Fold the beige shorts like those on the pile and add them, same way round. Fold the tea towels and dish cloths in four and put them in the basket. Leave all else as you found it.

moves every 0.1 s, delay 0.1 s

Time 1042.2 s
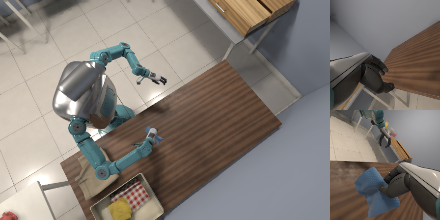C573 R478813297507599508541490591000t518542622i519558625m505555624e407787240 L492825403542591493411542517037t515479625i521428625m504427625e415813473

R483494453500508499500
R483495453500508499500
R483497453499508499500
R483498453499507499500
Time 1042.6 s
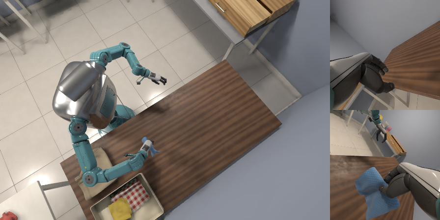C573 R471811278510599507551489585000t517542622i519558625m505555624e391783232 L492825403542591493411542517037t515479625i521428625m504427625e415813473

R482498453499507499500
R482499452499507499500
R482499452499506499500
R482499452499506499500
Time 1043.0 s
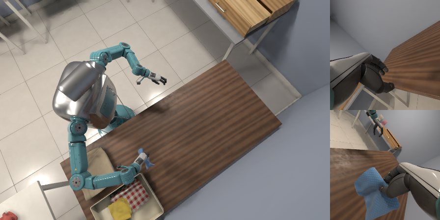C573 R464810257512599504560489580000t517542622i519558625m505555624e377777227 L492825403542591493411542517037t515479625i521428625m504427625e415813473

R482499452499507499500
R481499452499507499500
R481499453499506499500
R480500453498506499500
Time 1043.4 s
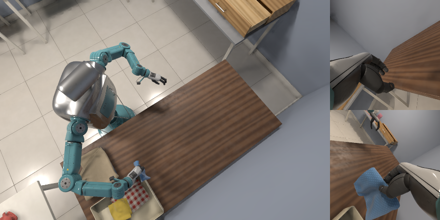C573 R456809237515599502567489574000t517542622i519558625m505555624e366769226 L492825403542591493411542517037t515479625i521428625m504427625e415813473

R480500453498507499500
R479500454499507499500
R478500456499507498500
R477501457498506499500
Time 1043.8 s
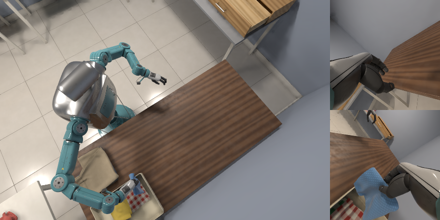C573 R448809217517599499573488567000t517542622i519558625m505555624e360763226 L492825403542591493411542517037t515479625i521428625m504427625e415813473

R476502458498506499500
R475508460499505499500
R475513460499505499500
R474518461498504500500
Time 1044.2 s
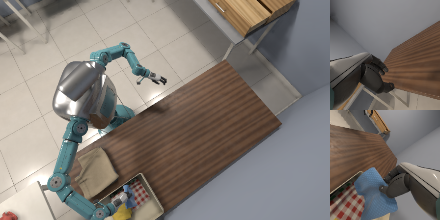C573 R439810201519598496578488562000t517542622i519558625m505555624e357760227 L492825403542591493411542517037t515479625i521428625m504427625e415813473

R474521463498504500500
R478519470499503500500
R484514479499503500500
R492508489
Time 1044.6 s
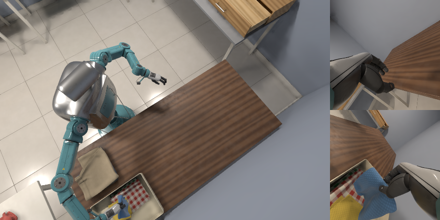C573 R427818183519598493581488557000t517542622i519558625m505555624e360765226 L492825403542591493411542517037t515479625i521428625m504427625e415813473

hold
hold
hold
hold
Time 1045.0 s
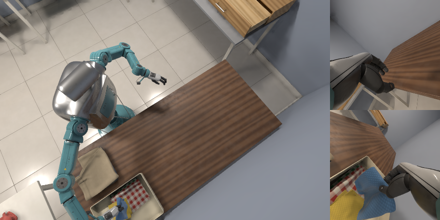C573 R425820181519598493582488556000t517542622i519558625m505555624e361766226 L492825403542591493411542517037t515479625i521428625m504427625e415813473

hold
hold
hold
hold
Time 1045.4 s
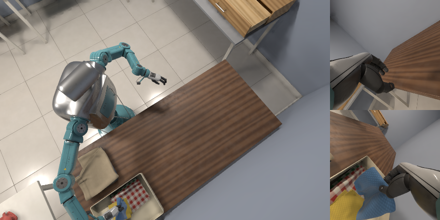C573 R425820181519598492582488556000t517542622i519558625m505555624e361766226 L492825403542591493411542517037t515479625i521428625m504427625e415813472

hold
hold
hold
hold
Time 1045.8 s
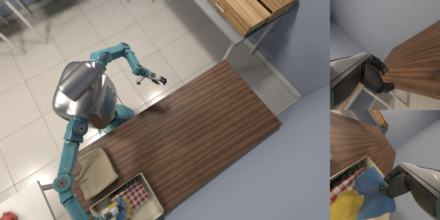C573 R425820181519598492582488556000t517542622i519558625m505555624e361766226 L492825403542591493411542517037t515479625i521428625m504427625e415813472

hold
hold
hold
hold
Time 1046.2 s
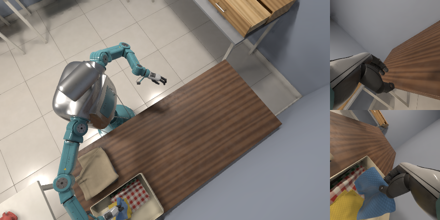C573 R425820181519598492582488556000t517542622i519558625m505555624e361766226 L492825403542591493411542517037t515479625i521428625m504427625e415813472

hold
hold
hold
hold
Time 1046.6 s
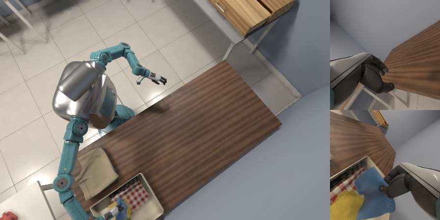C573 R425820181519598492582488556000t517542622i519558625m505555624e361766226 L492825403542591493411542517037t515479625i521428625m504427625e415813472

R492502495499499499500
R484504490498497499500
R480507488498495500500
R481509489497495500500
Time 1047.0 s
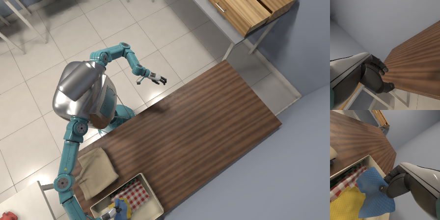C573 R421821178520598491581489558000t517542622i519558625m505555624e361767226 L492825403542591493411542517037t515479625i521428625m504427625e415813473

R485511491497495500500
R491511495497494500500
R501514501497492501500
R508515505496492503500
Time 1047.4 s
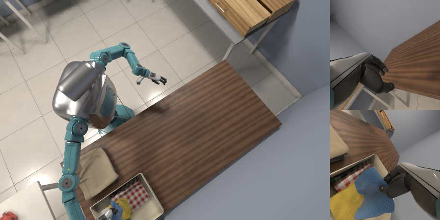C573 R416826175522597489575491565000t517542622i519558625m505555624e365771226 L492825403542591493411542517037t515479625i521428625m504427625e415813473

R513514509496492504500
R516513512496494504500
R518511512496496505500
R518509512495499505500
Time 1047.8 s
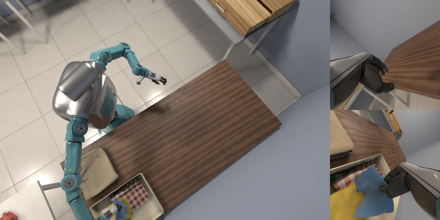C573 R422832179517597485568499573000t517542622i519558625m505555624e367774226 L492825403542591493411542517037t515479625i521428625m504427625e415813472

R520507513494500505500
R519507514494500505500
R518508513495500505500
R518510512495500505500
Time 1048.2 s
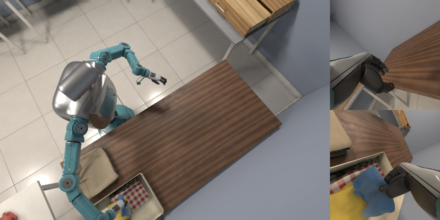C573 R428835183511597478568509573000t517542622i519558625m505555624e365772226 L492825403542591493411542517037t515479625i521428625m504427625e415813472

R517512511494500505500
R516513511493500506500
R516515512493500507500
R516516511493500507500
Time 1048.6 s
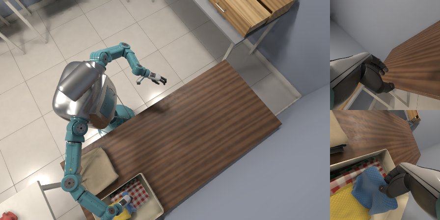C573 R436841188501595469566523572000t517542622i519558625m505555624e367774226 L492825403542591493411542517037t515479625i521428625m504427625e415813472

R514517510492500506500e512506500
R513517509492500506500e512505501
R512518509493500507500
R512519508493500507500
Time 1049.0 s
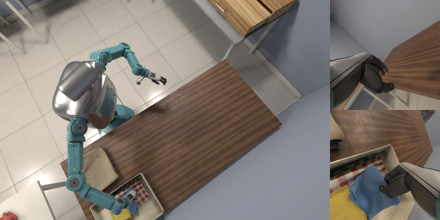C573 R442848192492591458563537568000t517542622i519558625m505555624e372777227 L492825403542591493411542517037t515479625i521428625m504427625e415813472

R511520507492500507500
R510519507492500506500
R507516506494500505500
R505512504496500504500
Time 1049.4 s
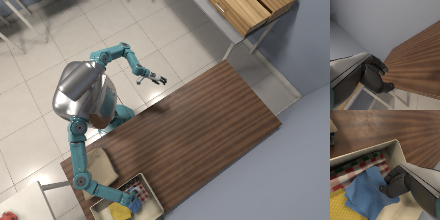C573 R446856195484585449559550564000t517542622i519558625m505555624e379782228 L492825403542591493411542517037t515479625i521428625m504427625e415813472

R502507502
hold
R500500500
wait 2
R501501500t500510496i501489496m500498499
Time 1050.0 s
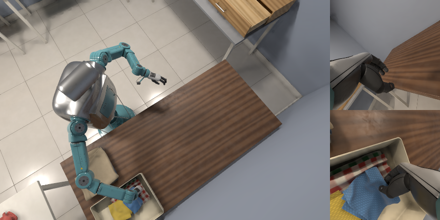C573 R447858196482583447558553562000t517542622i519558625m505555624e381784229 L492825403542591493411542517037t515479625i521428625m504427625e415813473

R501502501t499495500i501501499m500507500
R501503501t498485502i501509500m500513501
Rt498483503i501512501m500513501
Rt498486502m500508501
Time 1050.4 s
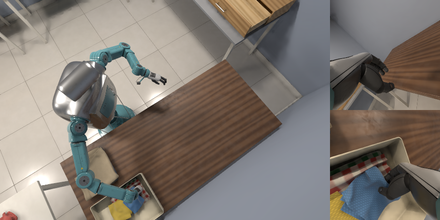C573 R447859196482583447558553562014t516534623i521562625m505564625e382784229 L492825403542591493411542517037t515479625i521428625m504427625e415813473

R500501500t499494500i500504500
Rt500499500
hold
hold
hold
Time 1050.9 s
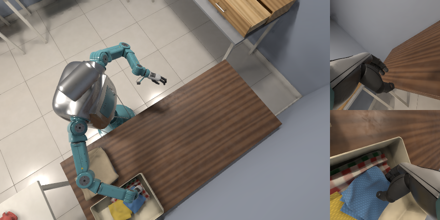C573 R447859196482583447558553562028t515525625i521569625m505569625e382785230 L492825403542591493411542517037t515479625i521428625m504427625e415813473

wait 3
R501496502
R502493505499500500500
R503489507
R503487508
R503486508
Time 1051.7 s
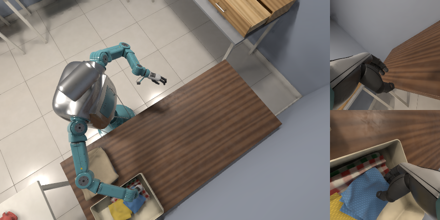C573 R447857197482582446558553562028t515525625i521569625m505569625e381783229 L492825403542591493411542517037t515479625i521428625m504427625e415813473

R502486508
R502486508502501500500
R502485507503501499500
R502485506503502498500
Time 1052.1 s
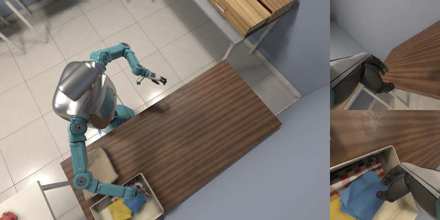C573 R449851201482583447558553562028t515525625i521569625m505569625e380781228 L492825403542591493411542517037t515479625i521428625m504427625e415813473

R501485506503502497500
R501485506504502497500
R501485505504502498500
R501487504503501499500
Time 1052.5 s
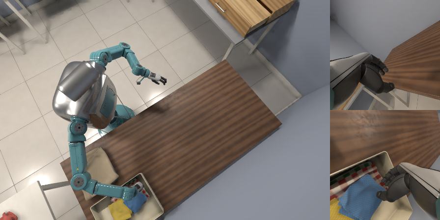C573 R449844204483586451562547563028t515525625i521569625m505569625e378779227 L492825403542591493411542517037t515479625i521428625m504427625e415813473

R500491503502501499500
R500496502
hold
R500500500
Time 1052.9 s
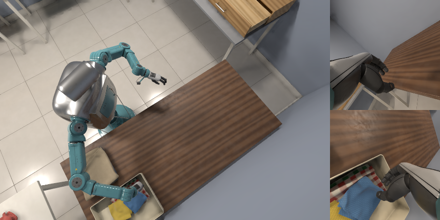C573 R449840205484588454563545563028t515525625i521569625m505569625e377777227 L492825403542591493411542517037t515479625i521428625m504427625e415813473

hold
R500498500t500497500i500502501m500502500 Lt500502500i500497500m500497500
R500491502502504498500t500491500i500508501m500508500 Lt500508500i500492500m500492500
R499481504504508497500t500486500i500513500m500513500 Lt500513500i500487500m500487500
R498472506505512495500t500483500i500517500m500517500 Lt500517500i500483500m500484500
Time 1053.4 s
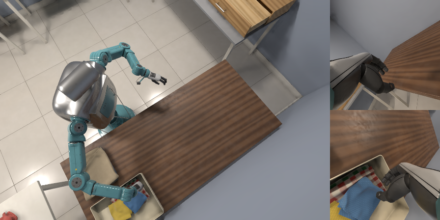C573 R450840205484588455564544563031t515524625i521570625m505570625e376777227 L492825403542591493411542517039t515480625i521426625m504426625e415813473

R499467508506514494500t500482500i500518500m500518500 Lt500518500i500482500m500482500
R498467508507515494500t500481500i500518500m500518500 Lt501518499i500485500m500482500
R498470508508516495500t500482499i500514500m500518500 Lt501514499i500487499m500486500
R497476509507516495500
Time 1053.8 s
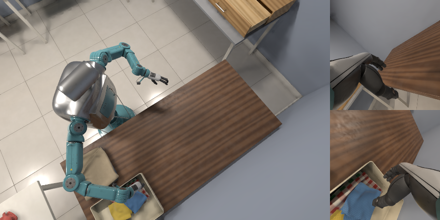C573 R449826209483593467579533552076t515502625i521593626m504593626e371772226 L492825403542591493411542517084t515502625i521403626m504403626e415813473

R497480510506516494500i500506499
R496484511504517494500
R496486511503517494500
R496487511502517494500
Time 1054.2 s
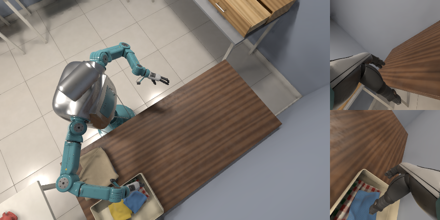C573 R447817214485596479592522533096t515490624i521603625m504604626e364767226 L492825403542591493411542517096t516510624i521396625m504396626e415813473

R496488511502518494500
R496489511502518494500
R495489511502517494500
R495490512502517494500
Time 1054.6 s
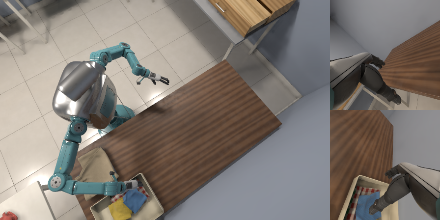C573 R446813218488598484598514512096t515490624i521604625m504605626e357762227 L492825403542591493411542517096t516510624i521396625m504396626e415813473

R495490512501517494500e488495503
R495491512501518495500
R495492513502518495500
R495493513502517494500
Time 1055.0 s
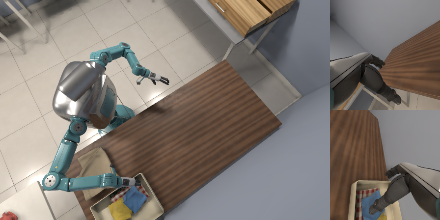C573 R444808224493599489599505484096t515490624i521604625m504605626e351759228 L492825403542591493411542517096t516510624i521396625m504396626e415813472

R494493513502517494500
R494494513502518494500
R494496514502518494500
R494497514502518495500
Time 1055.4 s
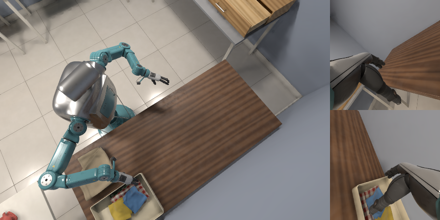C573 R442805230500600492591497459096t515490624i521604625m504605626e348757229 L492825403542591493411542517096t516510624i521396625m504396626e415813473

R493498514501517495500
R495499512501514496500
R496500508501510497500
R498500504
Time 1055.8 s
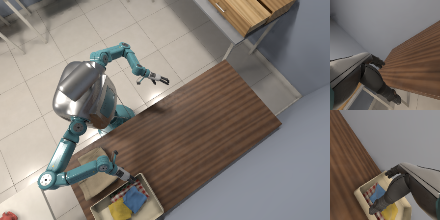C573 R439804235505600493578492439096t515490624i521604625m504605626e348757229 L492825403542591493411542517096t516510624i521396625m504396626e415813473

hold
R500500501500500500500
hold
R500500500
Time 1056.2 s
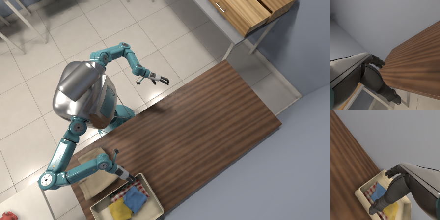C573 R439804236506600494576491435096t515490624i521604625m504605626e348757229 L492825403542591493411542517096t516510624i521396625m504396626e415813472

hold
hold
hold
L501500500
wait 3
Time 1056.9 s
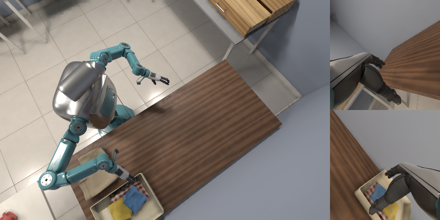C573 R439804236506600494576491435096t515490624i521604625m504605626e348757229 L492825403542591493411542517096t516510624i521396625m504396626e415813472

hold
hold
hold
hold
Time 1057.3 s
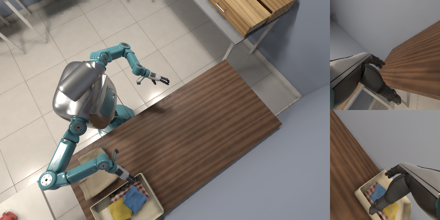C573 R439804236506600494576491435096t515490624i521604625m504605626e348757229 L492825403542591493411542517096t516510624i521396625m504396626e415813472

hold
hold
hold
hold
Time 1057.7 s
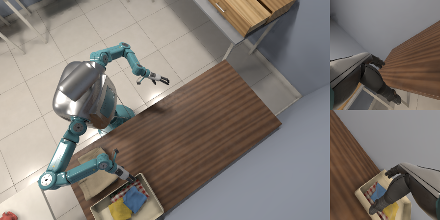C573 R439804236506600494576491435096t515490624i521604625m504605626e348757229 L492825403542591493411542517096t516510624i521396625m504396626e415813472

done
